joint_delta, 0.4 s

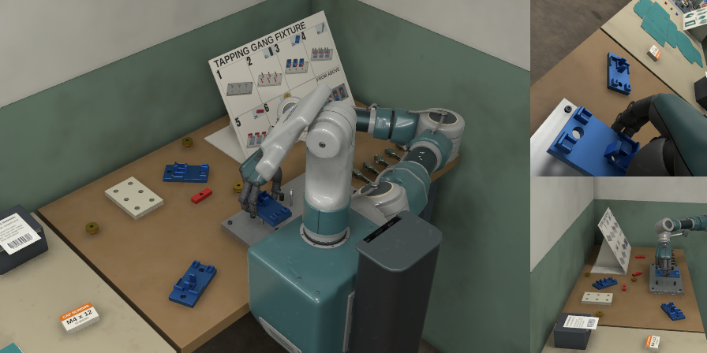R joints 69 74 -68 114 117 -71 -58, 413 -197 88, 0 3 -100, -2 100 3, 53, tips 16 11 125, 24 79 126, 6 79 126, -10 43 56, -22 42 51. Torso joints 597. Base. Camera -507 644 1159, 57 -53 -62, -68 -73 0

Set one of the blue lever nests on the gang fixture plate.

R462497485493479535473485t501521497i499490499m500489498r500500500l501499500 B500500500
